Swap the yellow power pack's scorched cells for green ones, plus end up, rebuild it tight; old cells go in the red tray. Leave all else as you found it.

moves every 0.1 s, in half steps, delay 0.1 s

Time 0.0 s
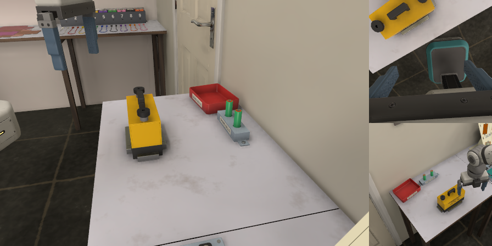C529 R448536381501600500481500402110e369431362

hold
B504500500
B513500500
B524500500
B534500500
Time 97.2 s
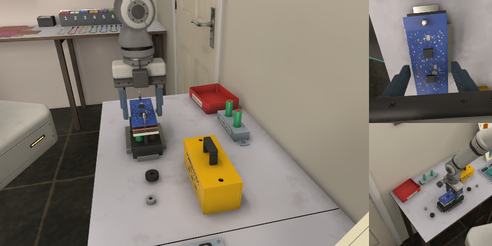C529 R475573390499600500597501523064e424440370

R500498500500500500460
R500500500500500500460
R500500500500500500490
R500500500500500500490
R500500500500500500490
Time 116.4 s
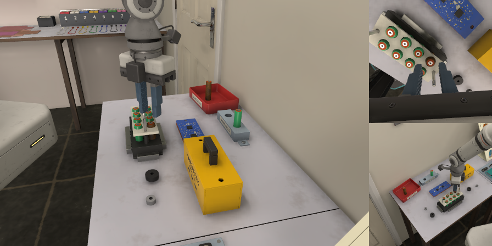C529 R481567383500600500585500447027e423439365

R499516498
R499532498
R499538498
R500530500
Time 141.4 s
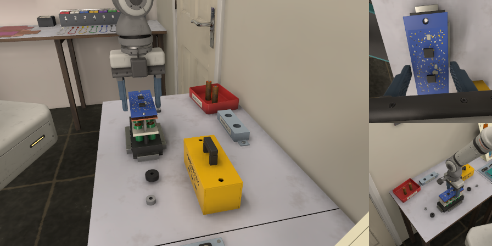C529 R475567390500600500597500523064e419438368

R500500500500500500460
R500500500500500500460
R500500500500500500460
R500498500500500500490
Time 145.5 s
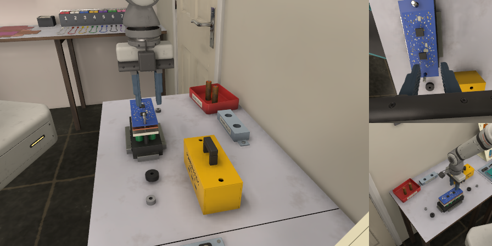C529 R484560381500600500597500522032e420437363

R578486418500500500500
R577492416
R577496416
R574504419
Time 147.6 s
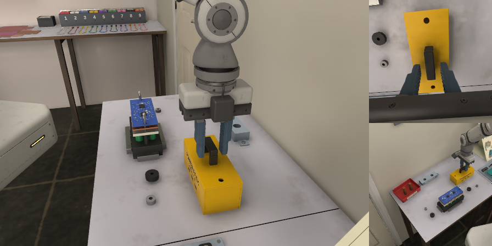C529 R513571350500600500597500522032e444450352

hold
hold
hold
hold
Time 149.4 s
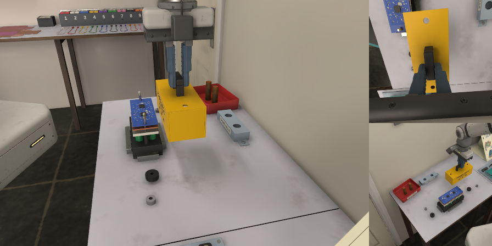C529 R494542370500600499597500522014e416435358

R426478581
R427490578
R433498573
R451508555
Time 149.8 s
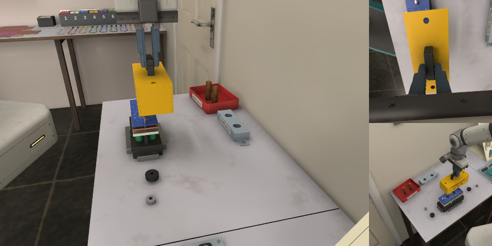C529 R479540386500600499597500522014e405432361

R470514535
R487512515
hold
hold
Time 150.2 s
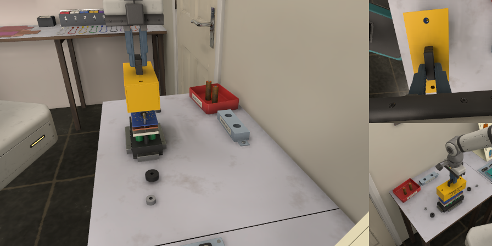C529 R475542390500600500597500522014e403432362

hold
R500514500
R500530500
R499548498
R499556498
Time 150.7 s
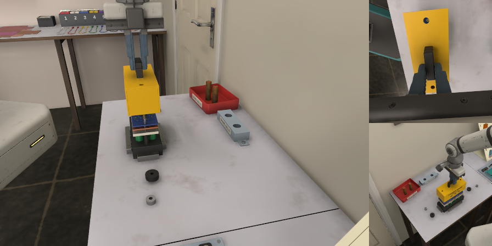C529 R475546390500600500597500522014e407433363

R499556498
R500552500
R500536500
R500522500
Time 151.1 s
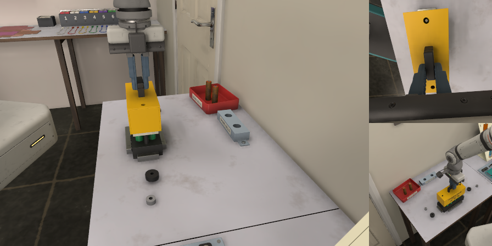C529 R476557390500600500597500522014e413435365

R499510498
hold
hold
hold
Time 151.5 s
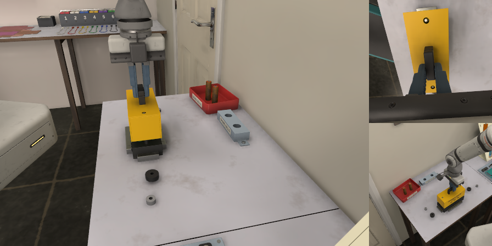C529 R475559390500600500597500522014e414435366

R500500500
R500504500
R498516501
R498526501
R500520500
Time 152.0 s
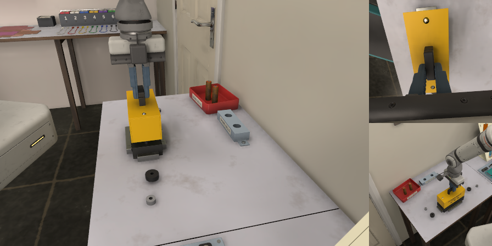C529 R475562390500600500597500522014e416436367

R500508500
hold
hold
R500500500500500500515
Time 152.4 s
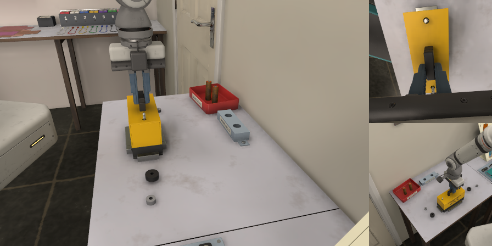C529 R475564390500600500597500522014e417436367

hold
hold
hold
hold
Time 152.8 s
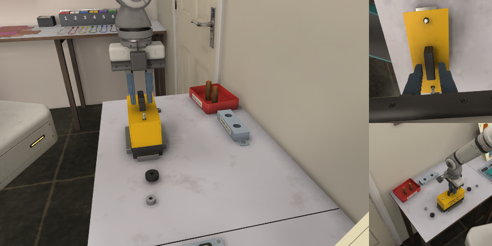C529 R475564390500600500597500522029e417436367

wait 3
R500482500
R501466497500504500500
R505460478500524500500
R509470455500550500500
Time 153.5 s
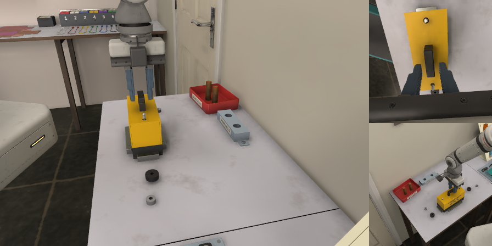C529 R475559390500600500598500520029e413435365

R515494430500574500500
R515516413500590500500
R516534405498598501500
R518540405498600501500
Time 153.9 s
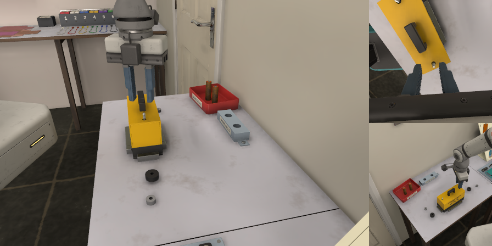C529 R478559375500600501594500467029e415435360

R517546407498598501500
R515550408497598499500
R516554410497598499500
R516556414497594499500
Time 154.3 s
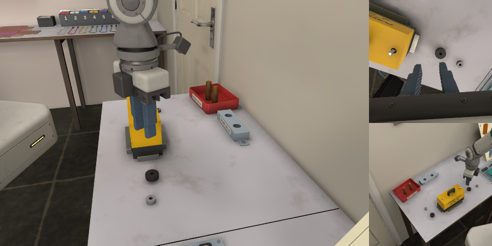C529 R482569356500600500551500414029e425439353

R516554423498586501500
R511552435498574501500
R508542456499552498500
R504528476499532498500
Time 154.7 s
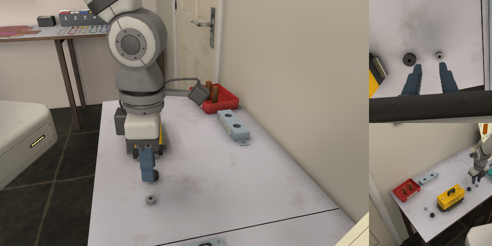C529 R485580341499600500495500400029e435444347

R502514490
hold
R500500500500500500500
hold
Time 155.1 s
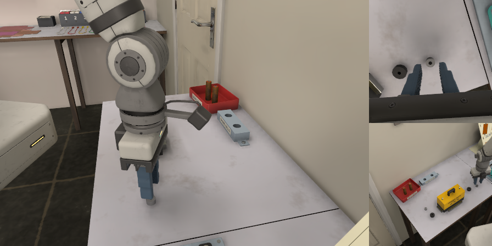C529 R485583339500600500486500401029e436445346

R498502501
R500518500
R500534500
R500538500
R498530501
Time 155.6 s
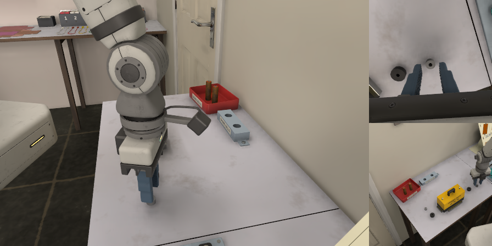C529 R485587339500600500486500401029e441448345

R498516501
hold
hold
R500498500500500500471
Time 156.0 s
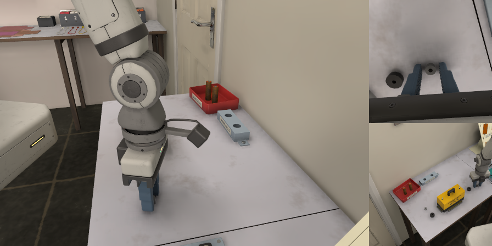C529 R485590339500600500486500401029e442449345

hold
hold
R500500500
hold
hold
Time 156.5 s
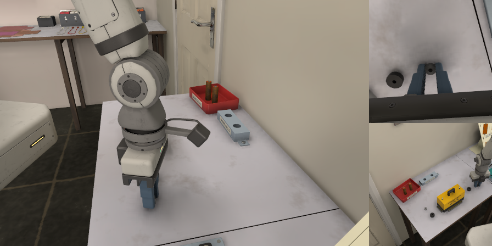C529 R485590339500600500486500401016e442449345

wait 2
R500488500
R499474503
R495450522
R492430548
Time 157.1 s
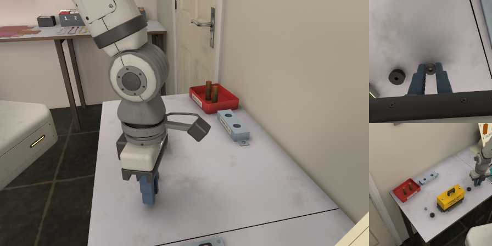C529 R485585340500600500486500401016e438446346

R488418571
R485416583500500500500
R483420588
R485424592
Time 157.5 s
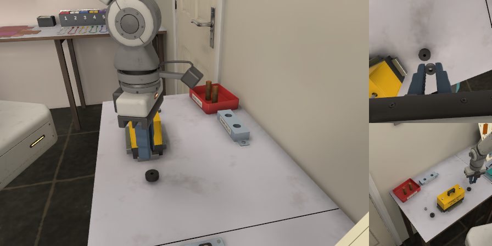C529 R482568356500600500486500401016e423438355

R485428594
R486436591
R487458573
R490482549
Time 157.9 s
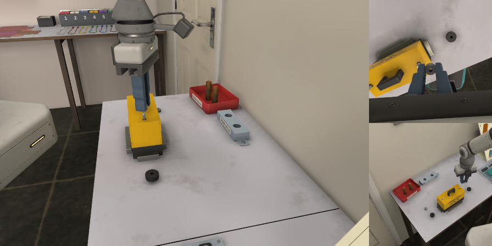C529 R479556374500600500486500401016e412434360

R496496524
hold
R501500502
hold
hold
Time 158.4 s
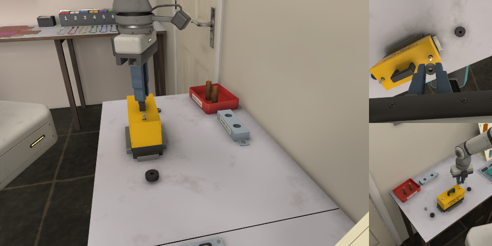C529 R478555377500600500486500401016e412434360

hold
R500512500
R502524499
R502536499
R501538497
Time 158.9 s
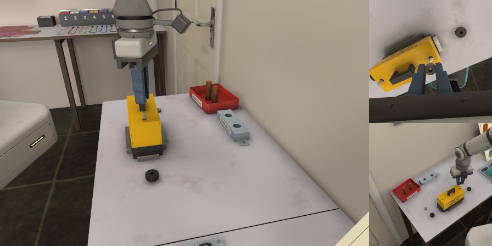C529 R479558377500600500486500401016e415435361

R499532498
R500524500
R500512500
hold
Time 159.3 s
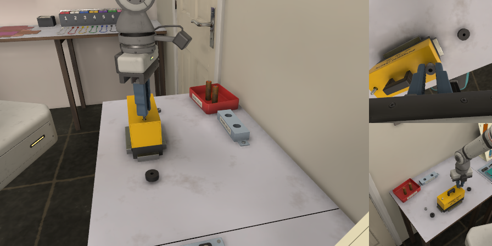C529 R479564377500600500486500401016e419437362

hold
hold
R500506500
R500512500
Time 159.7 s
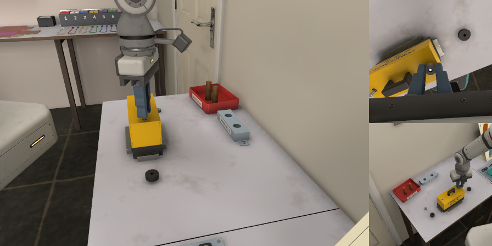C529 R479565377500600500486500401016e419437362

R500514500
R500512500500500500510
R500508500
hold
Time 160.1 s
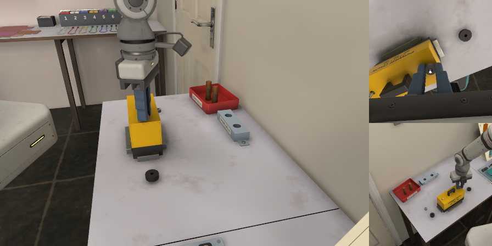C529 R479567377500600500486500401017e421437363

hold
hold
hold
hold
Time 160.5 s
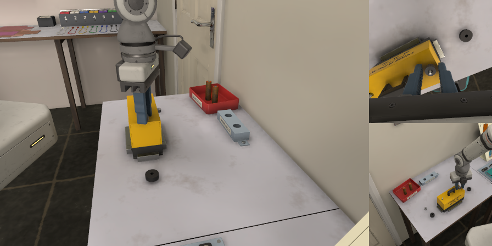C529 R479568377500600500486500401026e421437363

R500482500
R500462500500498500503
R501434506500494500500
R501416515500486500500
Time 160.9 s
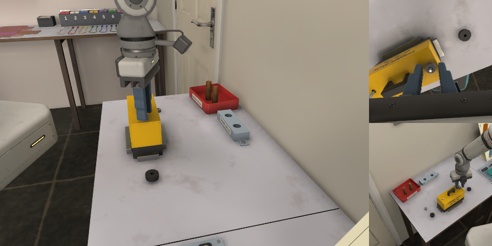C529 R479563377500600500487500401026e416435362

R501412539500478500500
R500424564500470500500
R502460590500464500500
R501498604500462500500
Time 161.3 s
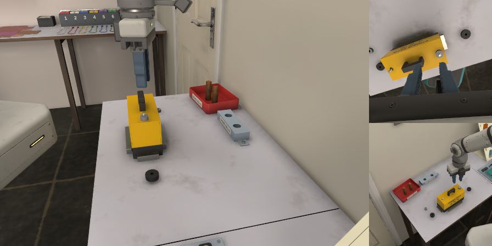C529 R479546386500600500504500400029e408433363

R503532607501462502500
R502550606501462502500
R501564598500462500500
R501572593502462499500
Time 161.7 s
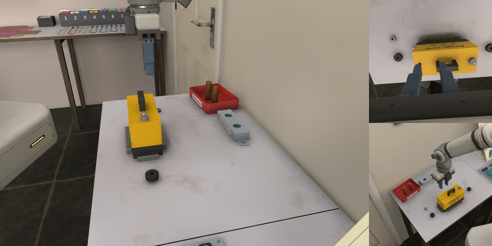C529 R479553408499600500530500405029e417438374

R502580586502464499500
R504584581502466499500
R501590571500470500500
R499590558500474500500
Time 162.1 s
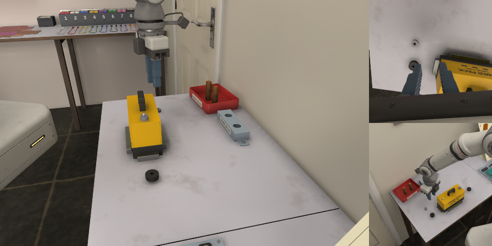C529 R479569425500600500553500415029e427446387

R500574538502480499500
R502550517502488499500
R500524504
hold
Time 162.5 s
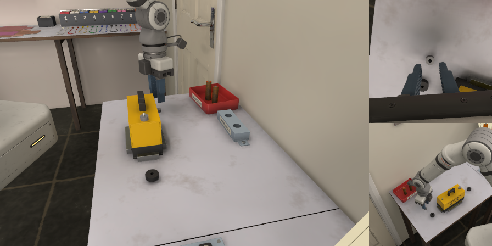C529 R479582432500600499563500422029e433453394

hold
hold
R500518500
R500536500
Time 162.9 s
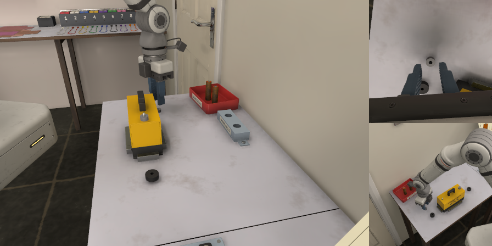C529 R479584432500600500563500422029e433453395

R499540498
R500530500
R499516498
hold
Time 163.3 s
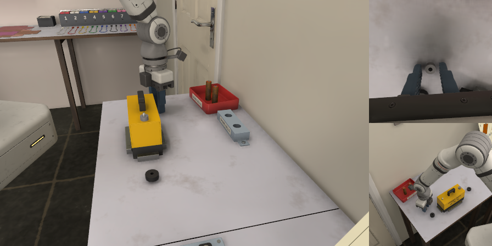C529 R479590432500600500563500422029e436457397

hold
R500498500500498500471
hold
hold
hold
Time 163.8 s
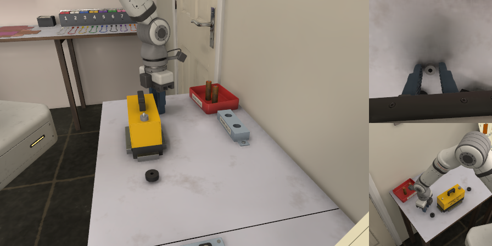C529 R479590432500600500564500423018e436457397

hold
hold
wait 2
R500488500
R499474498
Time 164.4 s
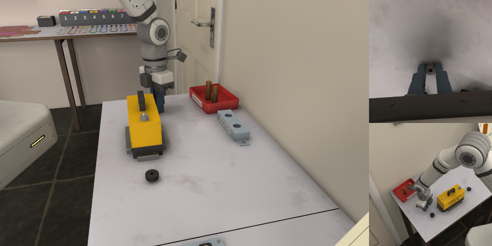C529 R479590432500600500564500423016e436457397

R496448491
R493430481
R489416468
R484414454
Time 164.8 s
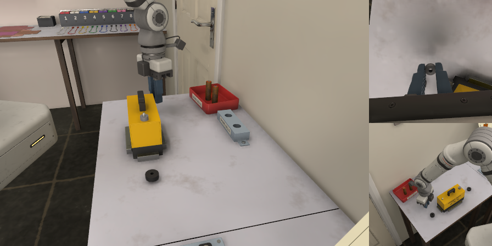C529 R478577429500600500564500423016e429449390

R481418443
R478422437
R477430434
R478440435
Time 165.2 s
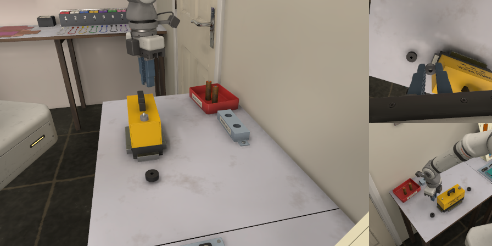C529 R474561416501600500564500423016e418439377

R482462449
R489484468
R495496485
hold
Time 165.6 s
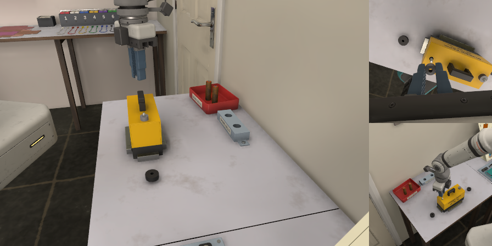C529 R471556408500600500564500423016e412436372

hold
hold
R500512500
R500524500
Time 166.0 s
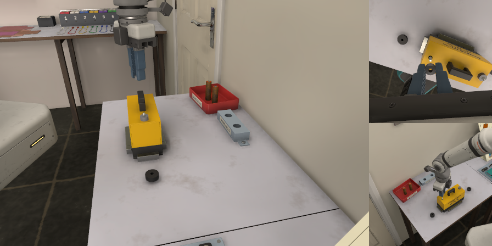C529 R471556408500600500564500423016e412436372

R500534500
R500536500
R500532500
R500524500
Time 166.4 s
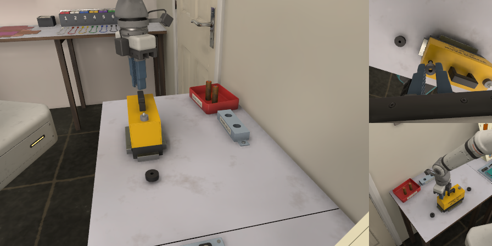C529 R471564408500600500564500423016e416438374

R500514500
hold
hold
hold
R500504500
